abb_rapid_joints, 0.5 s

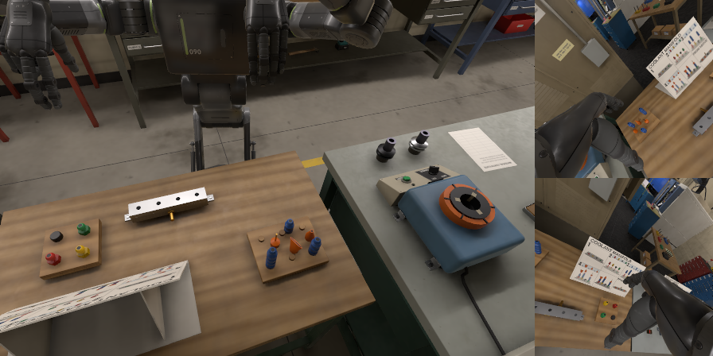R joints 107 51 -62 105 -100 104 -131, 451 -243 1293, 0 0 -100, 100 0 0, 96, tips 15 -12 123, 24 105 124, 6 106 125, -10 40 72, -21 38 72. L joints 111 34 -61 105 81 -112 65, 418 129 1324, 1 0 -100, -100 0 -1, 96, tips 15 12 123, 21 -106 124, 4 -106 125, -13 -107 122, -28 -104 102. Torso joints 357. Base. Camera 967 97 1640, -62 9 -78, 7 100 6
T_ROB_R: MoveAbsJ [106.6,51.0,-62.3,104.6,-100.1,103.8,-130.8], vmax, fine, tool0;
T_ROB_R: g_MoveTo 96.0;
T_ROB_R: Set_thumb [15.0,-12.1,123.0];
T_ROB_R: Set_index [23.7,105.4,124.3];
T_ROB_R: Set_middle [5.9,106.3,125.3];
T_ROB_R: Set_ring [-10.3,40.0,71.6];
T_ROB_R: Set_little [-21.0,38.3,72.4];
T_ROB_L: MoveAbsJ [111.5,34.2,-61.0,104.7,81.3,-112.0,65.4], vmax, fine, tool0;
T_ROB_L: g_MoveTo 96.0;
T_ROB_L: Set_thumb [15.0,12.0,123.1];
T_ROB_L: Set_index [21.1,-105.6,124.2];
T_ROB_L: Set_middle [4.0,-106.2,125.3];
T_ROB_L: Set_ring [-12.5,-106.9,121.5];
T_ROB_L: Set_little [-28.1,-104.4,102.2];
Set_torso [357.1];
Set_base [0.0,0.0,0.0];

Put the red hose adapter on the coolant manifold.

T_ROB_R: MoveAbsJ [106.4,51.1,-62.9,102.1,-101.5,103.3,-132.3], vmax, fine, tool0;
T_ROB_R: g_MoveTo 81.4;
T_ROB_R: Set_thumb [15.1,-1.0,124.1];
T_ROB_R: Set_index [23.9,89.9,125.8];
T_ROB_R: Set_middle [5.9,93.8,125.3];
T_ROB_R: Set_ring [-9.9,39.8,66.1];
T_ROB_R: Set_little [-21.3,39.4,60.0];
T_ROB_L: MoveAbsJ [112.2,35.6,-62.1,105.5,82.2,-111.0,65.3], vmax, fine, tool0;
